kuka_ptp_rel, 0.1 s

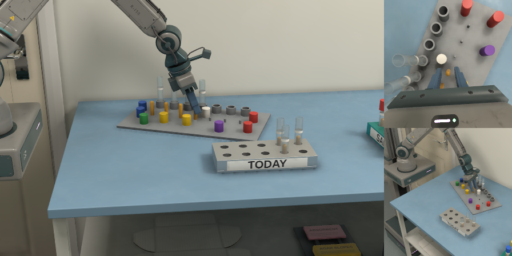R joints -37 42 -25 101 33 23 -14, 629 182 896, 33 5 -94, 12 -99 -1, 32. Torso joints 531. Base. Camera 501 -1449 1492, 7 92 -38, 100 -8 -1

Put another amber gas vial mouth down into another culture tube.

GRIP(9.1)
